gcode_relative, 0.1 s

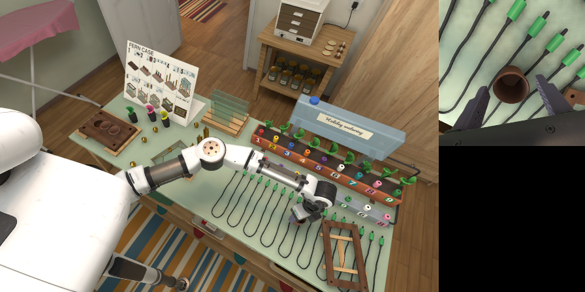R 462 -627 50, -1 0 -100, 60 -80 0, 68. Base. Camera 118 -395 916, 54 15 -83, 29 -96 1

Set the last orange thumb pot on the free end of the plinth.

G91 G1 X0.1 Y-0.1 Z-3.1
